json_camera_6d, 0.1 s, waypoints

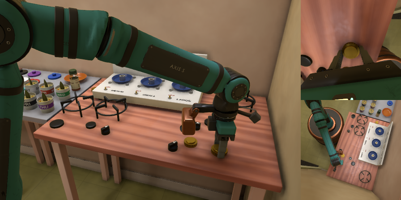R 222 155 760, 2 88 48, -7 48 -87, 51. Camera 522, -2 -88 -48
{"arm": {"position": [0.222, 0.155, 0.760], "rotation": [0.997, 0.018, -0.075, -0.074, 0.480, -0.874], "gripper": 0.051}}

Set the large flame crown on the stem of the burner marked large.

{"arm": {"position": [0.222, 0.146, 0.756], "rotation": [0.997, 0.017, -0.076, -0.074, 0.481, -0.874], "gripper": 0.040}}
